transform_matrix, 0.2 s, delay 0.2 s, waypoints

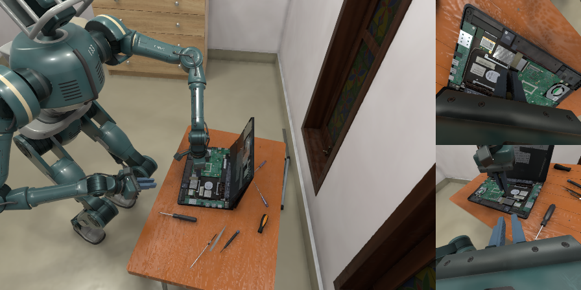R 380 -35 134, 46 75 -48, 85 -53 0, 14. L 480 145 72, 1 1 -100, -62 78 0, 9. Base. Camera 894 -559 1069, -30 64 -71, 88 47 5
right matrix: 0.255 0.849 0.463 0.380 0.404 -0.528 0.747 -0.035 0.879 -0.003 -0.478 0.134; gripper: 0.014
left matrix: -0.782 -0.623 0.007 0.480 -0.623 0.782 0.005 0.145 -0.009 0.000 -1.000 0.072; gripper: 0.009
base: 0.000 0.000 0.000

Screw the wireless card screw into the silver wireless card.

right matrix: 0.257 0.849 0.461 0.381 0.396 -0.528 0.752 -0.036 0.882 -0.011 -0.472 0.134
left matrix: -0.962 0.273 0.007 0.480 0.273 0.962 0.006 0.145 -0.005 0.008 -1.000 0.069; gripper: 0.000
